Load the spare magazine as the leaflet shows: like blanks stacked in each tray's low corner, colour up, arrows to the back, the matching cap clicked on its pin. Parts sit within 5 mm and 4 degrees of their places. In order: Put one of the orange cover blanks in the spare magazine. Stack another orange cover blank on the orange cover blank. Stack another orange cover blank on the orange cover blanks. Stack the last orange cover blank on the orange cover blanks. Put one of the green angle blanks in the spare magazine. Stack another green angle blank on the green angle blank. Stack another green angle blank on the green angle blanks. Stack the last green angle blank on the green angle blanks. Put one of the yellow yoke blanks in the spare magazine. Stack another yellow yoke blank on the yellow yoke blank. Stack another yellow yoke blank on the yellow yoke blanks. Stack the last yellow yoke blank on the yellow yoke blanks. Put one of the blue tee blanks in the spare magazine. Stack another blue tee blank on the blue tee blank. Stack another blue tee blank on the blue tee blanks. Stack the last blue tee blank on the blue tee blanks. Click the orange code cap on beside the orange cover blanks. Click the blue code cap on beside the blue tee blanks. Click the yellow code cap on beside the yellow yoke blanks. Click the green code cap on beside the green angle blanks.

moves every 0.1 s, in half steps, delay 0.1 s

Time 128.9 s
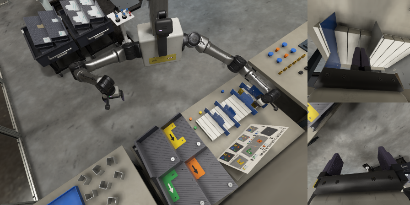C563 R416735375500600500401500485094e356717422 L675824400488598513417497444001e630766457

L500452500e516476517
L502426500
L504410500
L502394500
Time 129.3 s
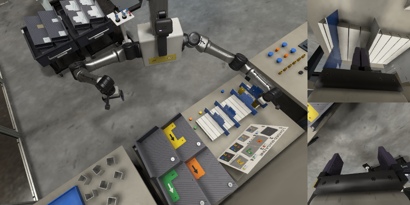C563 R416735375500600500401500485094e356717422 L675815400488599512417497444001e632762460

L500386500
L498382500
L494384499
L474390496496502504500e511460513
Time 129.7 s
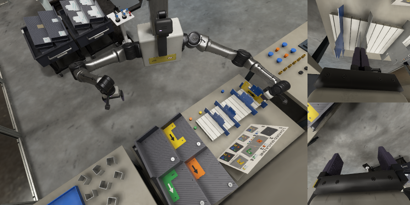C563 R416735375500600500401500485094e356717422 L675793400488599512417497444001e635755462

L447404495493504509500e517458529
L415438493487504513500e520470546
L393470491483504517500
L379496488484506521500
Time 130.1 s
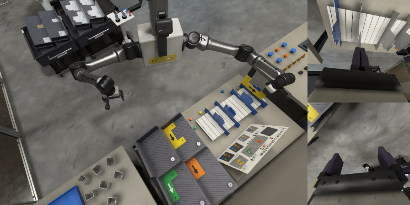C563 R416735375500600500401500485094e356717422 L663773399483598506417488446001e639747470

L376506487482506522500
L378510480482506522500
L380508478482506522500
L381510472482506522500
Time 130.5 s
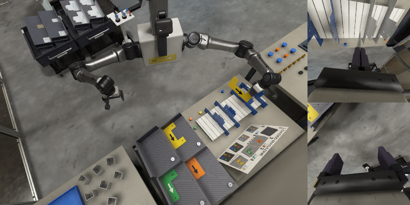C563 R416735375500600500401500485094e356718422 L638774395470595494417471452001e640749477

L381510468482506520500
L380510464482506520500
L382510462484506519500
L384510456484506521500
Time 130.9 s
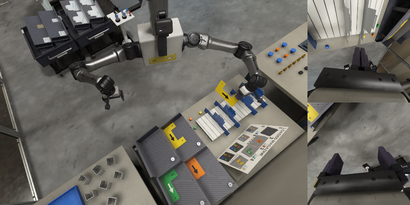C563 R416735375500600500401500485094e356718422 L617776390459590485420457459001e639753476

L385510452484506519500
L387508450482506520500
L387508448484506519500
L389510445484504519500
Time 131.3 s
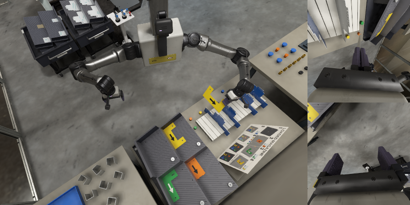C563 R416735375500600500401500485094e356718422 L591778379446581475425441470001e634763466

L391510441485504517500
L394510439487504515500
L396510435489504513500
L400510430491504511500
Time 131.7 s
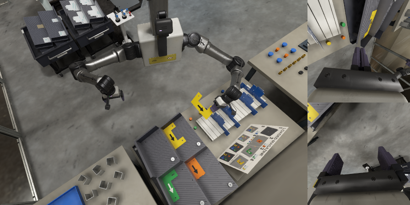C563 R416735375500600500401500485094e356718422 L569780367437572470431431478001e625773452

L403510428493502509500
L407508424493502507500
L411510419495500506500
L415514417
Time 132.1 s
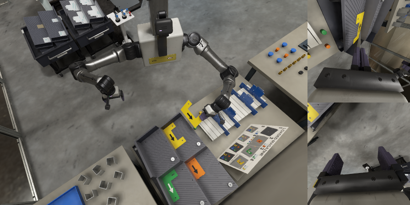C563 R416735375500600500401500485094e356718422 L550781353433567467434426484001e611778436

L419522417
L421536421
L423552426
L431570442
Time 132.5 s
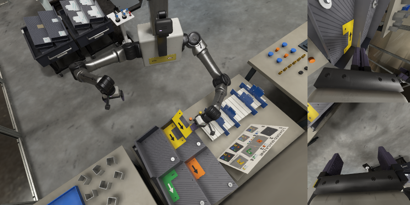C563 R416735375500600500401500485094e356718422 L536786338433566467435426484001e598778425

L442580455
L457576470
L472560480
L487534489
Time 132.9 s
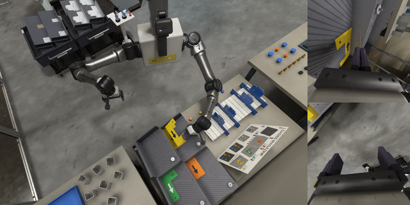C563 R416735375500600500401500485094e356718422 L523802328433566467435426484001e582782418

hold
hold
L500500502
L498502502
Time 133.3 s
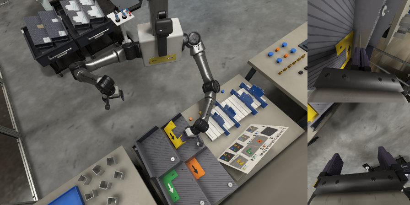C563 R416735375500600500401500485094e356718422 L522805327433566466435426484001e581783418

L498516502
L498530502502502502500e496506502
L498540504e494510505
L496538502500502502529e493512507
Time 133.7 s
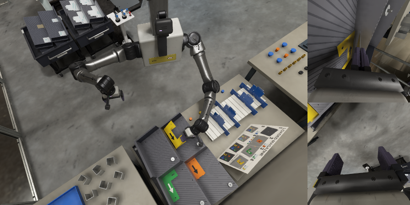C563 R416735375500600500401500485094e356718422 L521808327432566467435426484001e581784419

L498526502500500500500
hold
hold
hold
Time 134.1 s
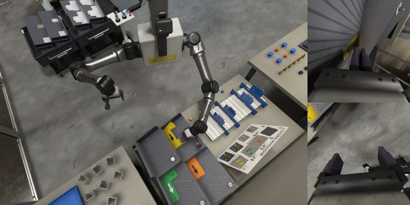C563 R416735375500600500401500485094e356718422 L521813328432566467435425484015e580785420

hold
L498500500
hold
hold
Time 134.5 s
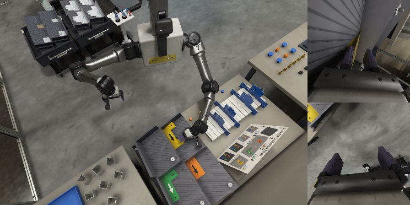C563 R416735375500600500401500485094e356718422 L521813328432566467435425484030e580785419

hold
L519490510
L540476523500500500487
L561456537502498498500
L570438544505498494500
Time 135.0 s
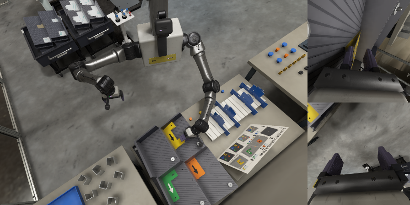C563 R416735375500600500401500485094e356718422 L524811329432566467435425484030e584786421

L579436549507496489500
L587446553509496487500
L595468558511496487500
L600484562511496487500
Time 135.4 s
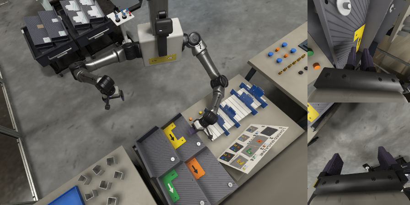C563 R416735375500600500401500485094e356718422 L542798341439572468431431478017e603780431

L602496563509496487500e575476560
L604498563509496487500
L604500563509496487500
L604500563511496487500
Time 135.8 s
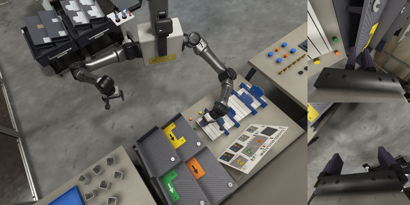C563 R416735375500600500401500485094e356717422 L561797352446579471426439472017e615777440

L602500563511496487500
L604500561509496487500
L604500561509496487500
L604498563509494487500
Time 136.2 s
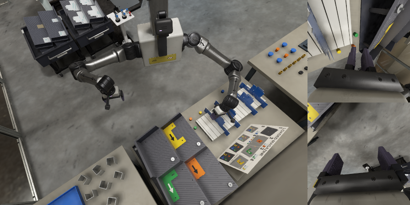C563 R416735375500600500401500485094e356717422 L584797366455586475421449466017e628770457

L602498563511494487500
L602498563509496487500
L602500561509496487500
L604500561509496487500
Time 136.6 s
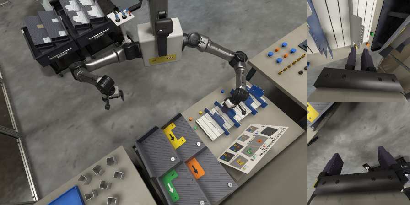C563 R416735375500600500401500485094e356717422 L605796380464591479419458460017e636762471

L602498561511494487500
L604496563509494485500
L602498563509496485500
L602498563509496487500
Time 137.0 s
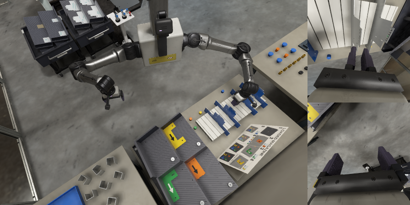C563 R416735375500600500401500485094e356717422 L624796391472595483417467455017e639755480

L602498561509494487500
L604498561509494487500
L604498563509496487500
L602498563511496487500
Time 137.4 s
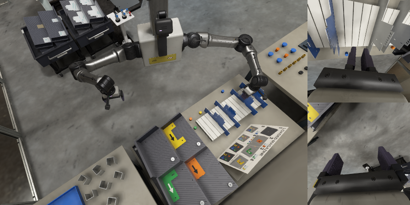C563 R416735375500600500401500485094e356717422 L645796404481597488416478450017e642746490

L602498563509494485500
L602498563509494485500
L602498561509496487500
L593502556509496487500
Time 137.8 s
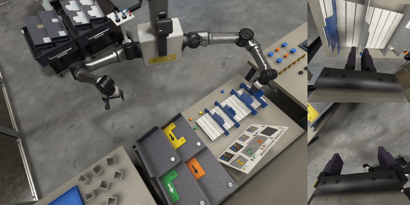C563 R416735375500600500401500485094e356717422 L666795417491599494416489446017e642739496

L568518542507496491500
L538534525503498494500
L513528509
L502512502
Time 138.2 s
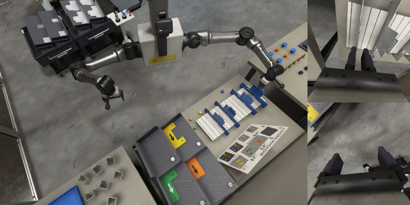C563 R416735375500600500401500485094e356717422 L681799426497600498417497444017e642739497

hold
hold
L500514498
L500528498
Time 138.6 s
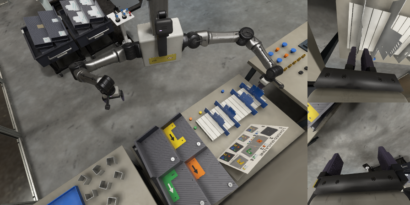C563 R416735375500600500401500485094e356717422 L681800426497600498417497444017e642739497

L500540498
L500542498
L500540498
L500532498502498500483
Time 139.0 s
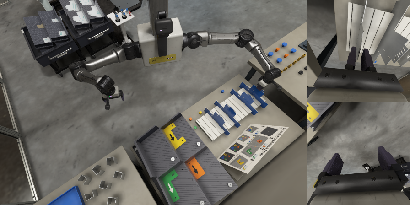C563 R416735375500600500401500485094e356717422 L681807426497600498417497444017e642742495

L500520500
L500510498500500500500
hold
hold
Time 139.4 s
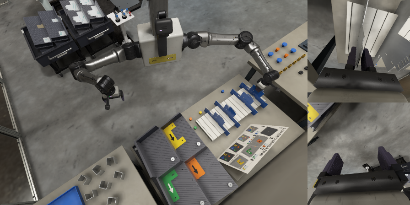C563 R416735375500600500401500485094e356717422 L681812426497600499418497443016e642745494

hold
L500500500
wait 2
L500476500
L500450502
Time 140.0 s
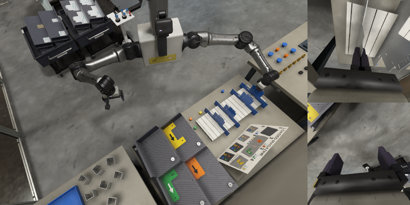C563 R416735375500600500401500485094e356717422 L681812425497600499417497444001e642745494

L502422500
L504408500
L502392498
L500384498
